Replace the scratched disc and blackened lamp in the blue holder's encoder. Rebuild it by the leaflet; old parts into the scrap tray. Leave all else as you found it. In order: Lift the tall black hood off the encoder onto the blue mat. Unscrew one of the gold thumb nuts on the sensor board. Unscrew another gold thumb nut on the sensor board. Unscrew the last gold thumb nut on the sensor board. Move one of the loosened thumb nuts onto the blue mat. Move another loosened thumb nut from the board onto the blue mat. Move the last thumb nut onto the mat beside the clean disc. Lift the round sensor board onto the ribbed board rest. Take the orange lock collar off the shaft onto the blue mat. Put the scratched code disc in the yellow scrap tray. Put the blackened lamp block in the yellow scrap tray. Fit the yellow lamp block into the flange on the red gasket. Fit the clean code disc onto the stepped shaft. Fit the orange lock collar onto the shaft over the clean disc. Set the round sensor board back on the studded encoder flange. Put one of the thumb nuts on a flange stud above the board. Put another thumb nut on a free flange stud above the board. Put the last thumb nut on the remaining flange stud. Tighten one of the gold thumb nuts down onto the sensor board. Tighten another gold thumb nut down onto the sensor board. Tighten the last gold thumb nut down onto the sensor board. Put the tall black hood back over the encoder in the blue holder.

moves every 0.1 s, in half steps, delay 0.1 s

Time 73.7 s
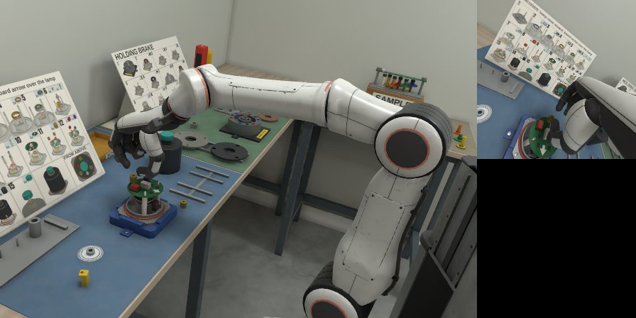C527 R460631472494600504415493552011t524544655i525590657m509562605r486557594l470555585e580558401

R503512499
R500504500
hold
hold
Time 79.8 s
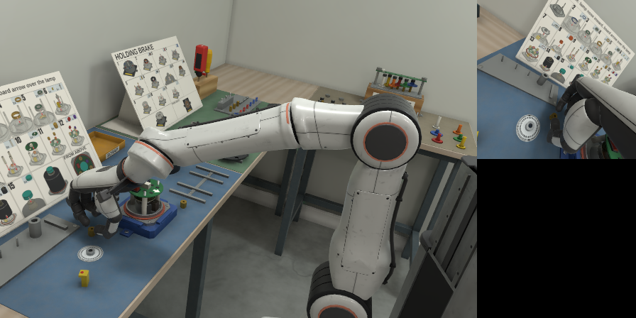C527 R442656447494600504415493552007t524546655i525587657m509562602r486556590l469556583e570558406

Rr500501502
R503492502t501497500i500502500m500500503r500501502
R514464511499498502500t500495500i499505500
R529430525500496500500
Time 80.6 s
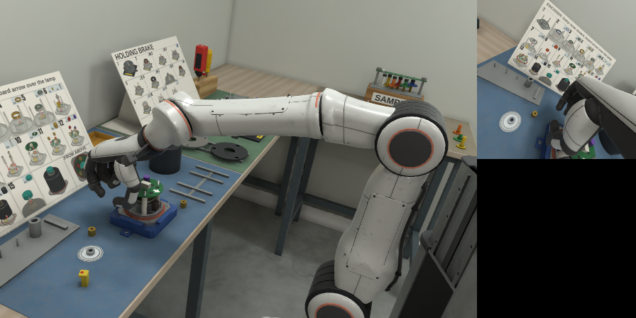C527 R452638455493600503413492548014t524542655i524592657m509562606r486557594l470556584e581558402

R566468557501490498500
R564488556499492497500
R541496537
R513500513501498498500
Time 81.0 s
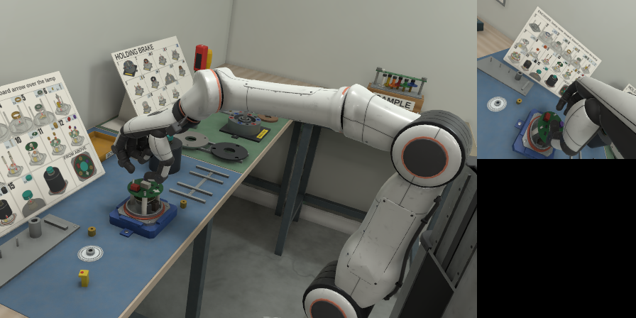C527 R466629467493600502409492542014t524542655i524592657m509562606r486557594l470556584e586559397

hold
hold
hold
R500512500
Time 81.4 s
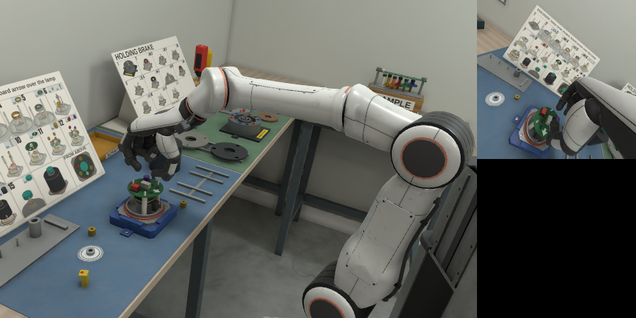C527 R467629468493600503409493541014t524542655i524592657m509562606r486557594l470556584e586559396

R501524498
R501528498
R500524500
R500522500
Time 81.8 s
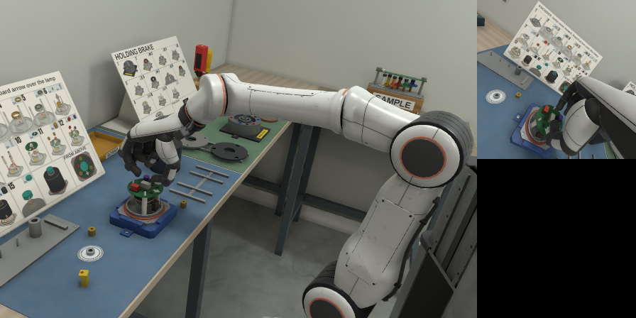C527 R467633468494600503409493541014t524542655i524592657m509562606r486557594l470556584e586559396

R500516500
R500508500
hold
hold
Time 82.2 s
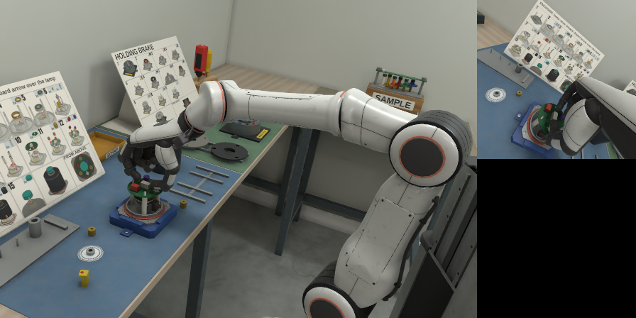C527 R467636468493600503409492541014t524542655i524592656m509562606r486557594l470556584e585559397

Rt500506499i500498500
Rt500508499i500496500
hold
Rt500498500i500496500
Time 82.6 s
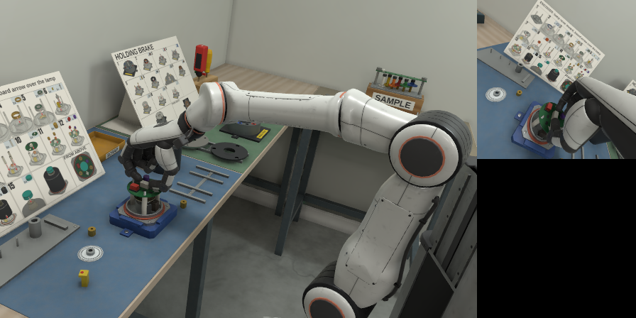C527 R467637468493600503409492541007t524547655i525589656m509562605r486557594l470556584e585559397

Ri500496500
R500500500i500496500
Rt501504499i501497499m500500499r500500499
Rt502512495i502491495m500500496r500500496l501501497
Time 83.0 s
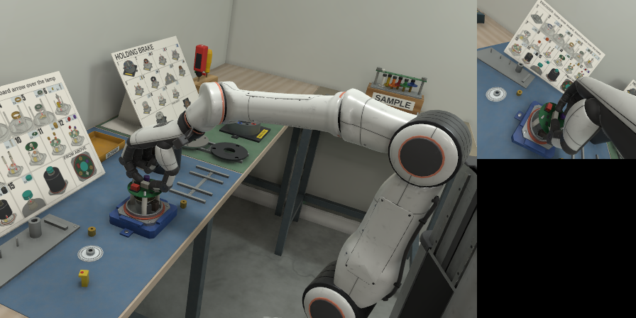C527 R467637468493600503409493541008t524544654i525585656m509562605r486557594l470556584e585559397

Rt502518492i503485492m500499495l501501496
Rm500500495r500500496
Rt502518492i503484492m500500495r500500496l501501497
Ri503483492m500500496r500500496l501501497
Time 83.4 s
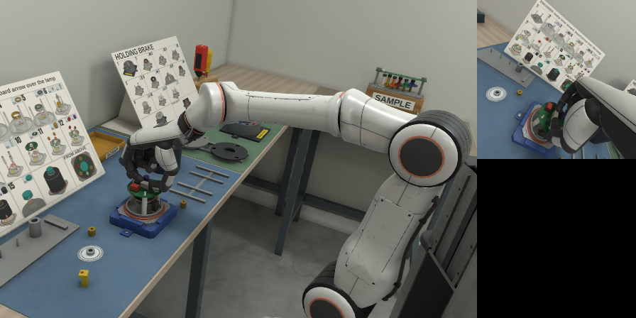C527 R467637468494600503409493541005t524547654i526585655m509561599r486557589l470557580e585559397

Rt502519492i503482491m500500496r500501496l500501497
Rt502522490i503480489m500500496r500501496l500500497
Rt503523489i504479488m500500496r499501496l500501497
Rm500500496r499501496l500501497
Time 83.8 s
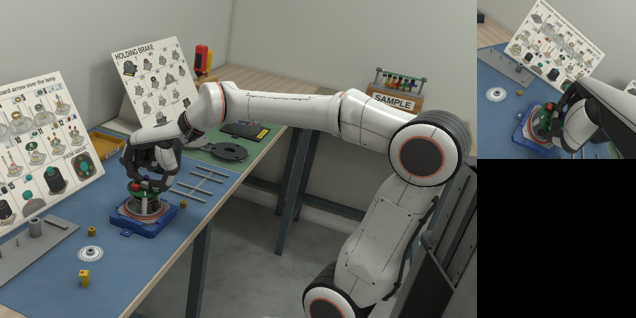C527 R467637468494600503409493541004t524547654i525585656m509562594r486558584l470558576e585559397

Rt504524488i505478487m500501497l500501497
R500494500m500502498r500502498
R500486500m500502498
R500480500r500502499
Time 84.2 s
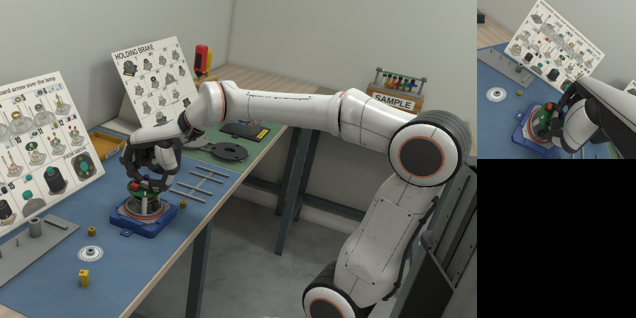C527 R467636468494600503409493541005t524547654i525585656m509563590r486559580l469559573e585559397

R501480498
R501478498
R504476505
R517476525
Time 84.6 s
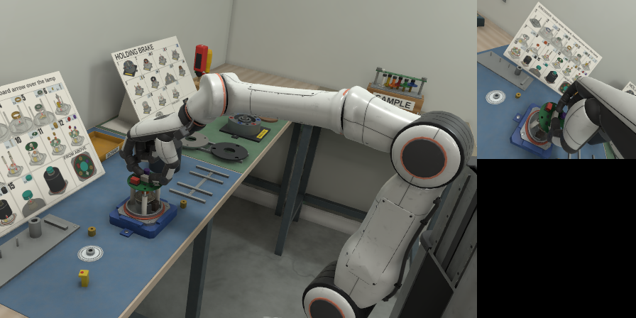C527 R467631468493600503409493541006t524547654i525585656m509564589r486560580l469559573e586559396

R535480550
R555490574
R564508587498502499500
R561538585
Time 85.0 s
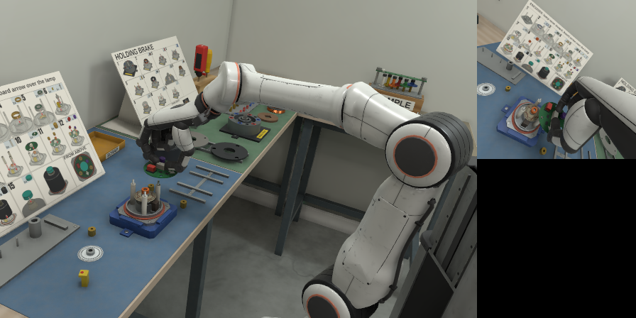C527 R477629481493600503409493541006t524547654i525585656m509564589r486560580l469559573e584559395

R552566572
R549584566
R545588561
R534584544503502499500
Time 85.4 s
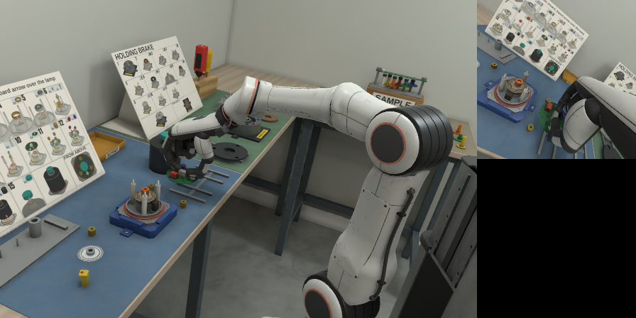C527 R488643497493600502409493541006t524547654i525585656m509564589r486560580l469559573e578558400

R520572524
R508546510
R502522501
hold
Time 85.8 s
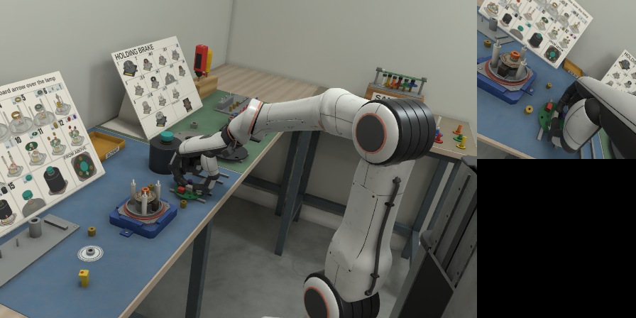C527 R492656502493600502409493542005t524547654i525585656m509564589r486560580l469559573e574558407

R501500498
hold
hold
Rt502518491i503483491
Rt501506497i501494497
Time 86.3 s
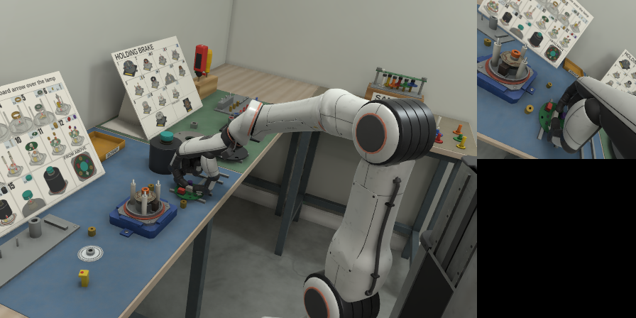C527 R492657502494600503409493542006t524547654i525585656m509564589r486560580l469559573e574558406

Rt500499500i500501500
Rt500499500
Rt500498500i500502500
Rt500498500i500502500
Rt500494500i499506500m500499503r500499502l500499502
Ri499506500m500499508r500498506l500498505
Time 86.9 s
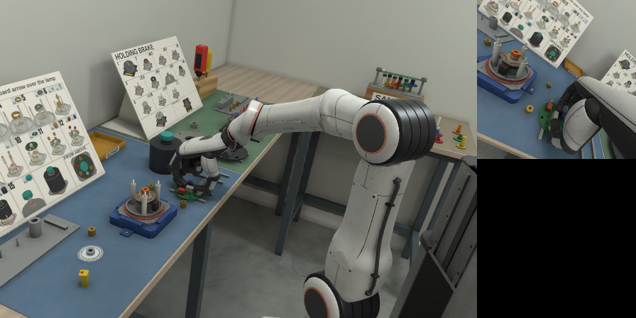C527 R492657502494600503409493542010t524544654i525588656m509564589r486560580l469559573e574558406

Rt500497500i499504500m500497510r500499505
Rm500499510r500498509l501498507
Rm500500508l501499506
Rr500499506l501499506
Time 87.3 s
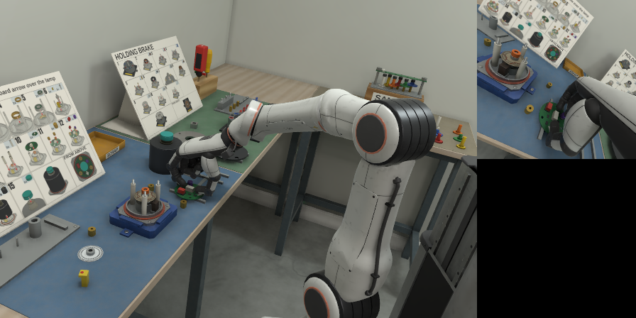C527 R492657502494600503409493542016t524540654i524593656m509561601r486557589l469556580e574558406

Rl500500503
Rm500500501r500500502
Rm500500501
R499494497t500503500i500498500l501500500
R494468491500502500500i500498499
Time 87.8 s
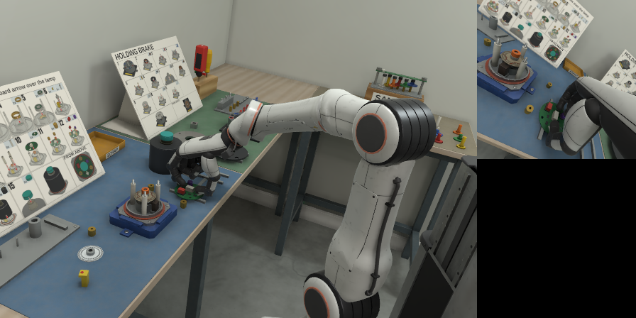C527 R492657502494600503409493542016t524540654i524593656m509562605r486557594l469556584e574558406

R487442480500506500500t501509497i501492497m500500497r500501497l501500498
R474436463500514500500t500499500i500499500m500500501r499500500l500500501
R463446446500522500500t501504498i501494498m500500499r500500499l500500499
R458452439500524500500t500498502i500501502m500500502r500500502l500500501
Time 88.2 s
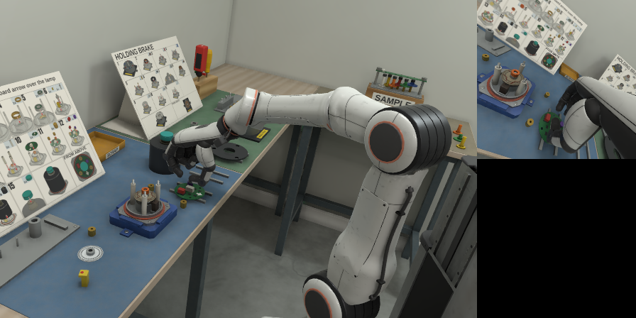C527 R488646496494600503413493549009t524545653i525589655m509561604r486557593l470556584e577558401

R456454438500524500500t501503500i501496500m500501499r500500499l500500499
R455454439498524499500t500498502i500502502m500501501r500500501l500500501
R459458441498524499500i499502501
R459464441499524502500
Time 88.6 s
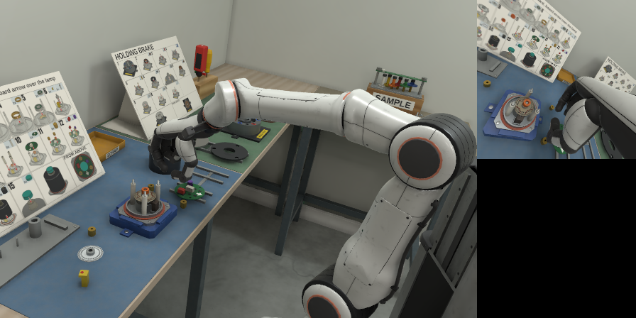C527 R478636483495600504424493564008t525546654i526588656m509562604r486557593l469556584e585559395

R457476440499524502500
R455490437498524499500
R464496452500518500500
hold
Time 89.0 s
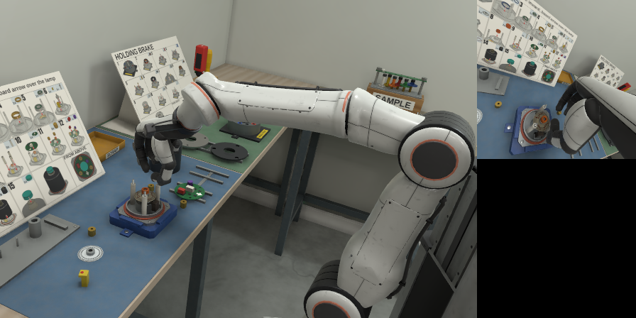C527 R469631470496600506437493577010t525544655i525589657m509562605r486557594l469556585e588559397

R499500497
hold
hold
R502504501
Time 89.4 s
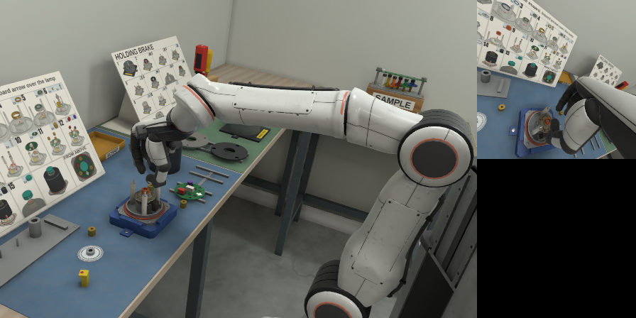C527 R468631468495600506438493578010t525544655i525589657m509562605r486557594l469556585e588559398

R500526500
R500548500
R500550500
R502540501
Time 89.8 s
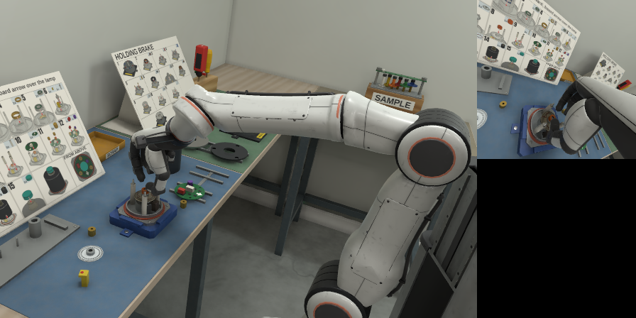C527 R468638468496600505438493578010t525544655i525589657m509562605r486557594l469556585e587559399

R502524501
R500512500
R500502500
hold
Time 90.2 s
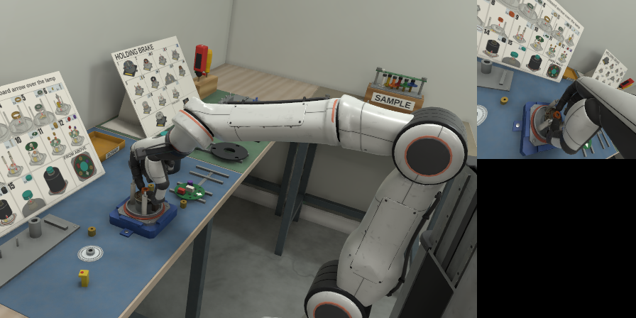C527 R468643469495600506438493578010t525544655i525589657m509562605r486557594l469556585e586559399

Rt500504500i501497500
Rt500506500i501495500
R500500500i501495500
Rt500499500i500495500
Rt500498499i500495500
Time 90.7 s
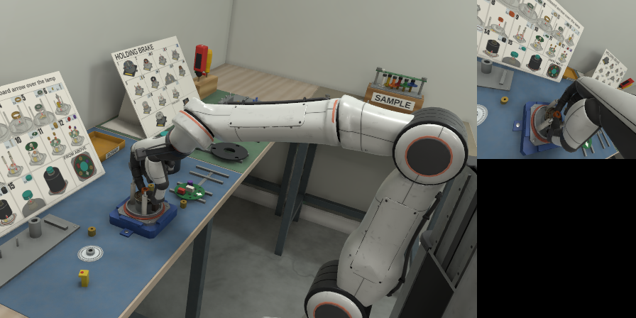C527 R468643468495600506438493578004t524548655i526585657m509562605r486557594l469556585e586559399

Rt500503498i500496498
Rt501514494i502488493m500500497r500501497l501500497
Rt503523489i504481488m500499495r500500496l501501496
Rt504525487i505479486r500500496
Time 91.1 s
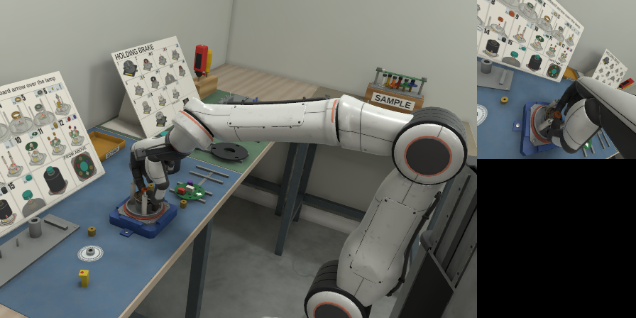C527 R468643469495600505438493578002t524548654i526582656m509562603r486557592l470556583e586559399

Rt504525488i505478487m500500495r500500496l501501496
Rm500500496r500500496
Rt504525487m500500496r500501496l501501497
Rm500500496r499501496l500501497
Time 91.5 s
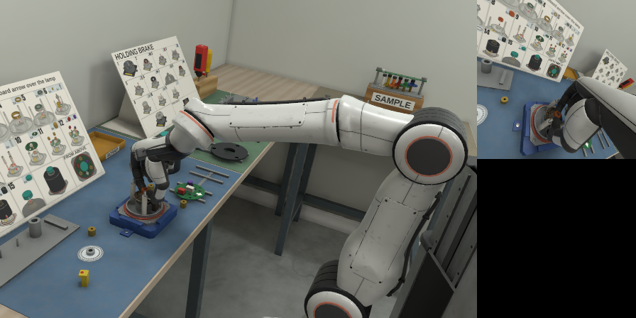C527 R468643469495600506438493578001t524549654i526581656m509562597r486557587l470557578e586559399

R500498500m500500496r499501496l500501497
R500494500m500500496r499501496l500501497
R500492500m500501496r500501497l500501497
R500488500
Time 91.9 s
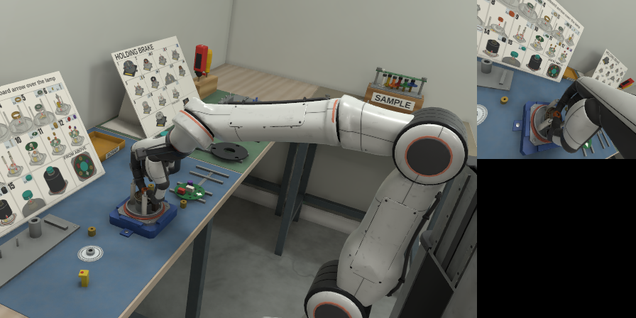C527 R468643469495600505438493578001t524549654i526581656m510562592r486558582l469559574e586559399

R500484500m500502498r500502498
R500488500
R500492500
R500490500
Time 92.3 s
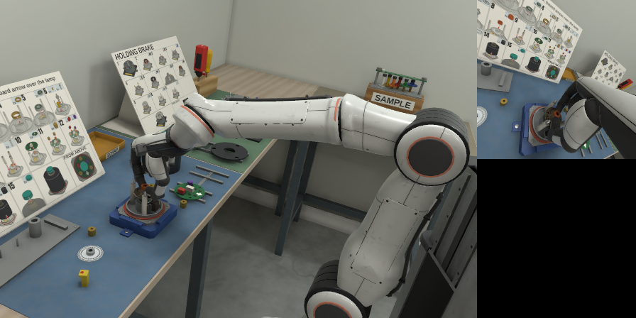C527 R468640469495600506438493578002t524549654i526581656m510564589r486560580l469559573e587559399

R500490500
hold
hold
R500500500
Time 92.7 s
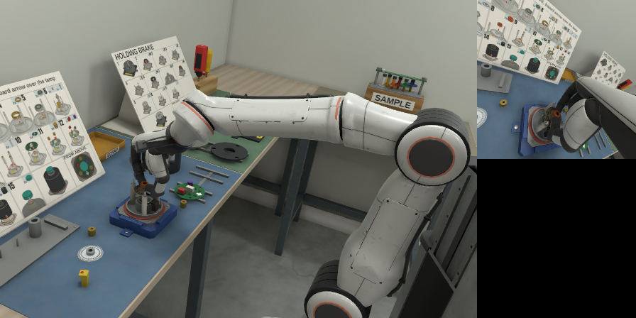C527 R468639469495600506438493578002t525550654i526581656m510564589r486560580l469559573e587559399

hold
Rt503523488i505479487r499501499l500500499
Rt502518491i503483490m500500499
Rt502514493i503487493r499502498l500501499
Rt501510495i502491495r500501499
Rt500507497i501493497
Rt500503499i500497499
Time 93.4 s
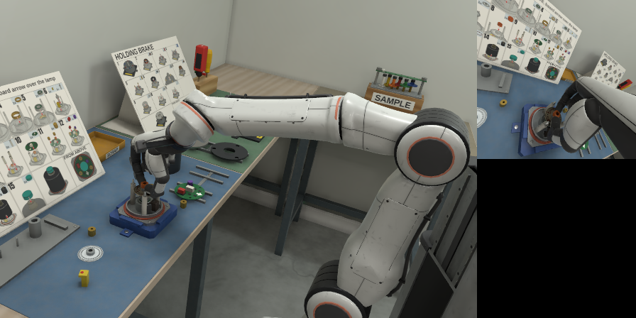C527 R468639469495600506438493578002t525549654i526581656m510564588r485562578l468560572e587559399

Rt500501499i500498499m500500502r500499501l501499501
Rt500501500m500499504r500498504l502498503
Rt500502499m500499505r500498505l502498504
Rm500499505r500499504l501498504
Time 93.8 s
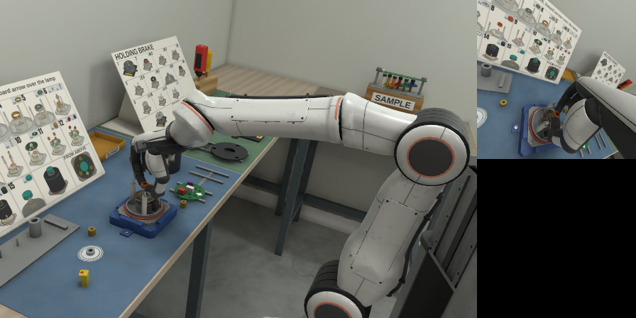C527 R468639469495600506438493578004t524548655i525582657m510564590r486560580l469559573e587559399

Rr500499503
R500496500
R500474500m499500501l501500501
R500450496
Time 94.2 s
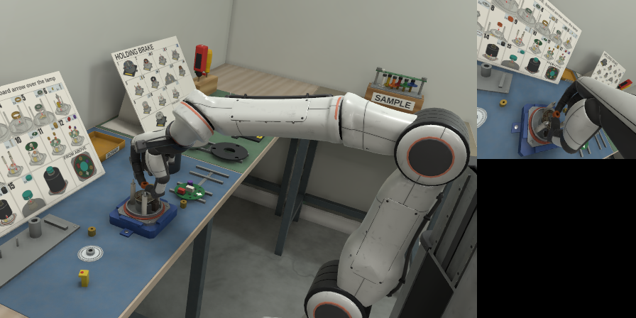C527 R468639469495600506438493578004t524548655i526582657m510563595r486559585l469557577e587559399

R500446469500504500500t501504499
R499460441498508499500t501503499r500500499
R496492415498510499500t501504499i501497498m500500499r500501499l500501499
R495528403499512497500i501496498m500500498r500501498l500501498
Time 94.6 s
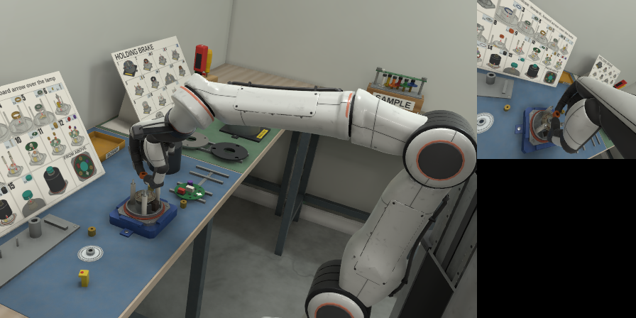C527 R468629462495600506440493580003t524548655i525583657m509562595r486559585l470557577e591560399

R494562403499512497500t500505499i501495498m500501496r500501497l500501497
R496580408498512499500t500505498r500501497
R496590415497512498500t501506498i501494498m500501497r499501497l500501498
R495590424497510498500i501494497l500501498
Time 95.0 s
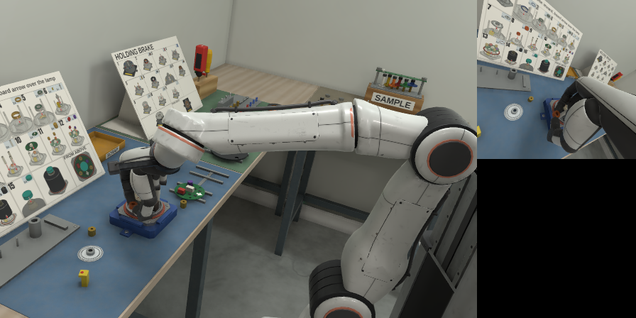C527 R467640442496600507448492585003t524548655i526582656m509563592r486560582l469558574e592560403

R497584448m500500498r500501498
R500572474497502501500
R503546492497500501500
R503522499
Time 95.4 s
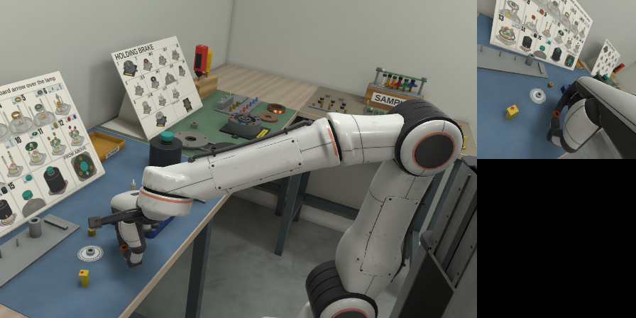C527 R466658430497600506453493588003t525548655i526582656m509564589r486561580l468559572e584559405

hold
hold
hold
Rt500503499i500497499
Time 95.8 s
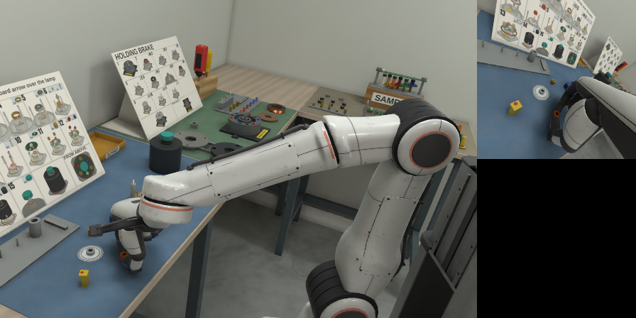C527 R466660430497600506453494588003t525549654i526582656m509564589r486561580l468559572e583558405

Rt500500501i500499500
Rt500499500i500501500
Rt500498500i500502500
Rt500497500
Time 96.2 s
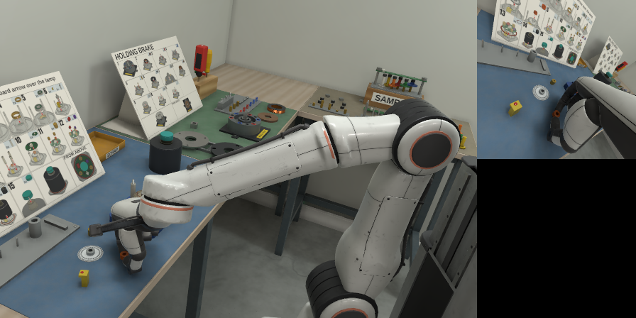C527 R466660430497600505453494588004t525548654i525583657m509564589r486561580l468559572e583558405

Rt500496501i500503500
Rt500495501i499504500
Rt500494501
Rt500494501i500503500
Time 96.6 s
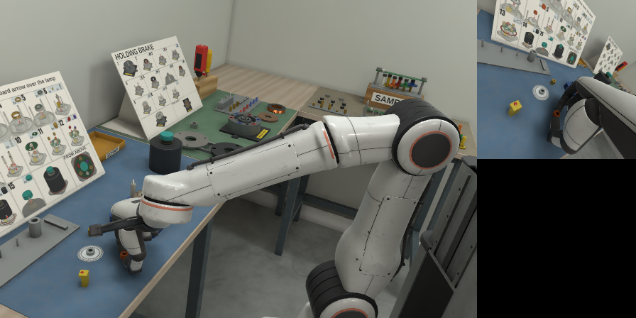C527 R466660430497600505453494588007t525547654i525586656m509564589r486561580l468559572e583559405

hold
Rt500496502i500501500
Rt500496502i500499500
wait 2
R501470510500498500500t500496502i500502500m500499507r500497504l501497504
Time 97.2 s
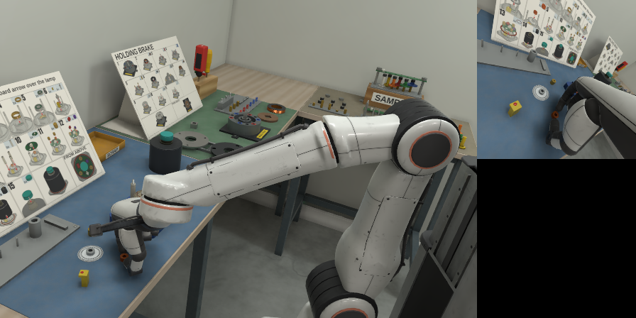C527 R466660430497600505453494588012t525543654i525588656m509564589r486561580l468559572e583558405

R503434525500496500500m500497510r500497509l501498504
R504414547502494501500t499501500m500498511r500499507l501498508
R505416564500492500500t499504499m500500508r500499504l501499506
R504420573500490500500m500501506r500500503l500499503
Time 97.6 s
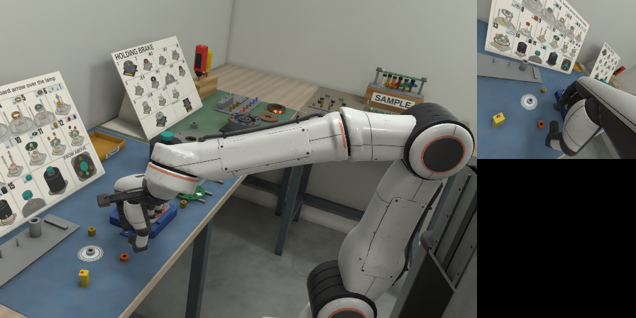C527 R466647437496600505450494586014t524540655i525590656m509561600r486558587l469556579e589559405

R503424579502490501500t500502500r500500503l500500502
R505442588502490501500i499500500r500500503l500500503
R507462596503488499500r500500503
R504484592503488499500r500500503l501500502
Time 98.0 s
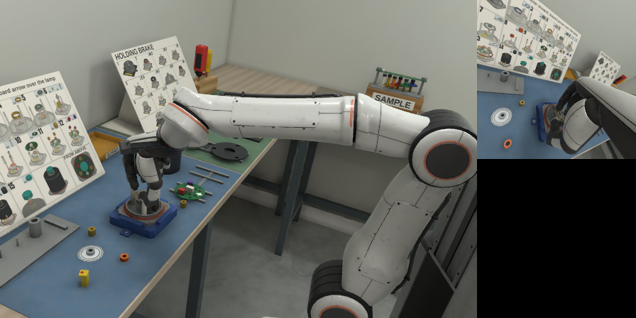C527 R467632455496600504442494582011t524543655i525590656m509562605r486558591l469556583e592560400

R504496578502490501500r500499502
R503502544
R502500515
hold
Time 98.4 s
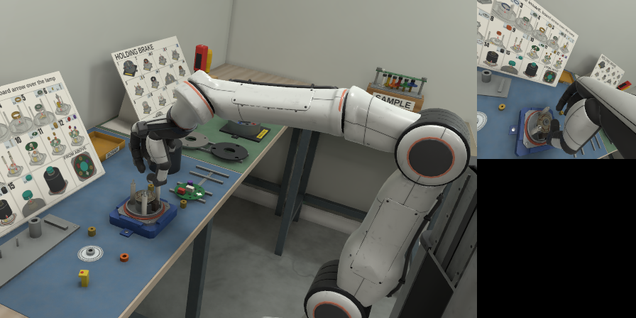C527 R468631469496600504437495578011t524543655i525590656m509562605r486557594l470556584e587559399

hold
hold
hold
R501514498
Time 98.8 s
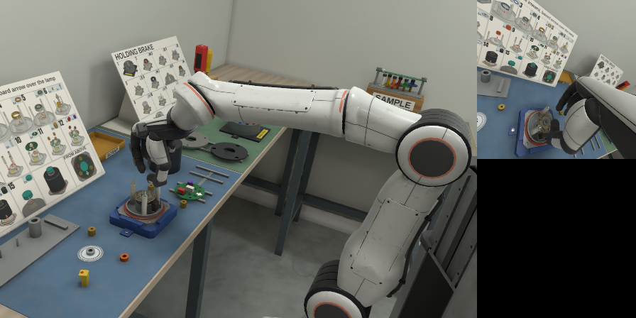C527 R468631469496600505438494578011t524543655i525590656m509562605r486557594l470556584e587559398

R499526497
R499532497
R501530498
R501534498
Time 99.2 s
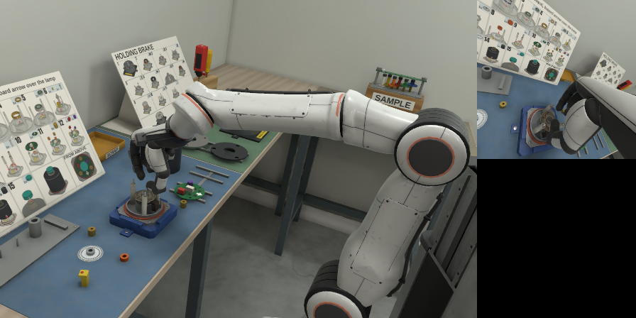C527 R468637468496600505438494578011t524543655i525590656m509562605r486557594l470556584e587559399

R500536500
R500526500
R502514501
hold
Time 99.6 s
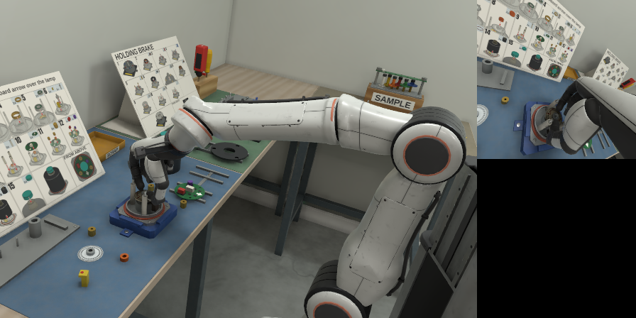C527 R468643468496600505438494578011t524543655i525590656m509562605r486557594l470556584e586559399

hold
Rt500502500i500498500
Rt500505500i500495500
hold
Ri500495500
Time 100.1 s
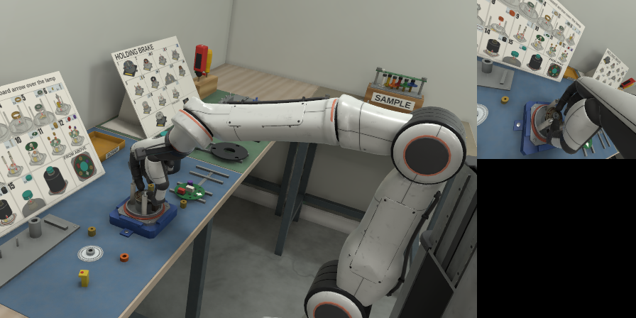C527 R468643468496600505438494578008t524545655i525589657m509562605r486557594l470556584e586559399

Rt500498500i500495500
Rt500497500i500495500
Ri501495500
Rt500502499i500499499
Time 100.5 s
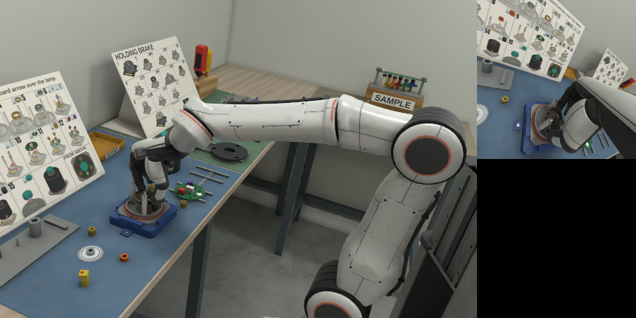C527 R468643468496600505438494578005t524546655i525583657m509562605r486557594l470556584e586559399

Rt501505499i501497498m500500497r500501497l500500498
R501500498t501507498i501496497m500500495r500500496l501500496
Rr500500496
Rt501506498i501494498m500500495r500500496l501501496
